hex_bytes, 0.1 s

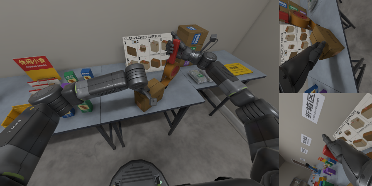R 137 232 530, -96 -20 -21, -22 3 98, 0, tips 65 96 79, 21 44 82, 5 42 77, -12 41 73, -30 51 77. L -25 429 350, -47 88 9, -65 -28 -71, 29, tips 55 -104 74, 27 -143 97, 4 -153 102, -18 -144 97, -40 -123 85. Base. Head -6 46. Camera 1373, 0 75 66, 100 0 0

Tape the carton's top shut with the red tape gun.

7F47D384C8018097F6FFF8008008008008008008008008008008008007FF7F57F3800800800800800800D98800800800800800800800800800800800800800800800800800800800800
